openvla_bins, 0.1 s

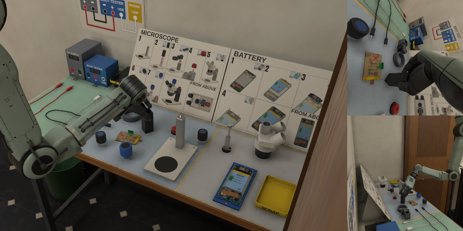R -109 -4 1331, 41 55 72, -52 -51 69, 28, tips 21 33 148, 27 81 150, 5 81 150, -16 76 145. Base. Camera 863, 1 -81 -59

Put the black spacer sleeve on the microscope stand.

128 125 126 128 128 128 31 128 128 128 128 128 128 128 128 128 128 128 128 128 128 128
